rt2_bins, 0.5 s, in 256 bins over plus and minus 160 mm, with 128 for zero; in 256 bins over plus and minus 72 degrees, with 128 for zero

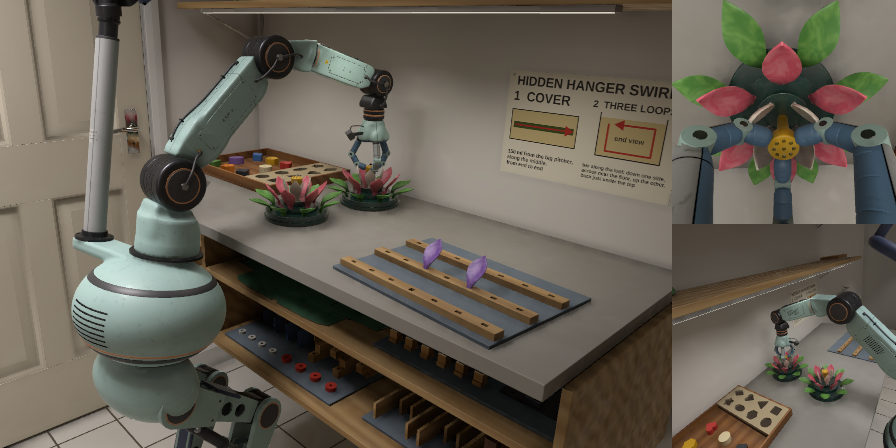R 546 -160 99, 2 3 -100, 67 74 3, 25, tips 0 -21 132, 18 9 132, -18 9 131. Base. Camera -883 -1067 499, 77 55 -32, 59 -81 2

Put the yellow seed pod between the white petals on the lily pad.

0 128 128 128 128 128 128 197 128 122 130 133 131 129 123 131 129 128 128 128
